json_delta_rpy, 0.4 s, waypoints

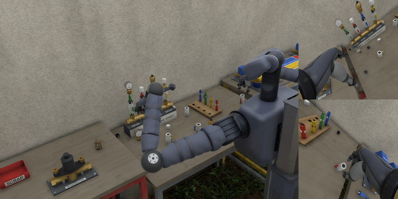R 556 -400 98, 1 1 -100, 100 9 1, 23, tips 15 21 124, 15 73 125, 6 44 74, -10 41 65, -21 39 59. L 436 375 285, 0 0 -100, -100 0 0, 96, tips 15 12 123, 21 -106 124, 4 -106 125, -13 -107 122, -28 -104 102. Base. Camera -756 1034 1173, 75 -42 -50, -53 -85 -8

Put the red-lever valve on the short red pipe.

{"right": {"position": {"x": 8.2, "y": 0.1, "z": -16.2}, "rotation": {"roll": 0.0, "pitch": -0.1, "yaw": 0.1}, "grip": 0.24, "thumb": {"thumb_x": 0.1, "thumb_y": -0.1, "thumb_z": 0.0}, "index": {"index_x": -0.2, "index_y": -0.2, "index_z": 0.0}, "middle": {"middle_x": -0.1, "middle_y": 0.2, "middle_z": 0.3}, "ring": {"ring_x": -0.1, "ring_y": 0.0, "ring_z": -0.6}, "little": {"little_x": 0.4, "little_y": 0.0, "little_z": 0.0}}, "left": {"position": {"x": 0.0, "y": -0.2, "z": 0.1}}}
